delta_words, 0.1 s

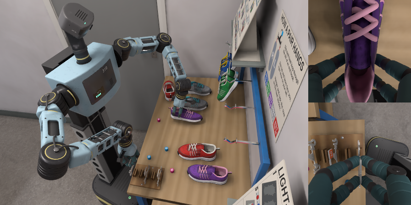R -222 920 594, -2 100 -8, -97 1 26, 0, tips 19 -5 130, 19 7 131, -19 7 130, -19 -5 130. L 29 982 962, -21 98 2, -23 -3 -97, 33, tips 19 25 129, 19 -24 130, -19 -24 130, -19 22 129. Base. Camera 1835, -8 67 73, 99 12 0

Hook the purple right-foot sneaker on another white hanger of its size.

R right 7 up 49 away 10 cw 11 tipright 1 open 1t500524484i500462470m500464472r500535472 L left 4 up 46 near 29 tipnear 8 cw 2 tipleft 6 close 15t500481493i500530486m500532485r500469485 B500500500
